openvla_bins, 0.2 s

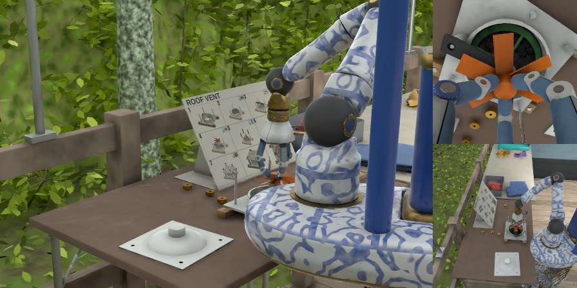R 162 79 1723, -1 96 27, -68 19 -71, 19, tips 0 -17 145, 15 9 145, -16 10 146. Base. Camera 665, 0 -96 -27

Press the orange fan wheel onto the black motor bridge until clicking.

128 131 129 128 128 128 45 128 128 128 128 128 128 128 128 128 128 128 128
